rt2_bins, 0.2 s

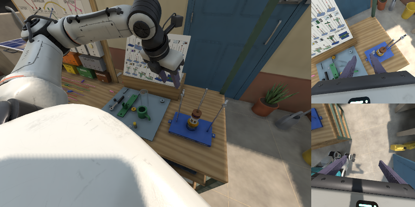R 337 -381 367, 0 0 -100, 0 -100 0, 128. L 445 281 288, 50 2 -87, 5 -100 0, 53. Base. Head 45 46. Camera 128 57 550, 50 49 -71, 70 -71 0

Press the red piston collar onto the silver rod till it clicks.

0 128 128 128 128 128 128 0 121 163 121 127 128 110 183 128 128 128 128 128
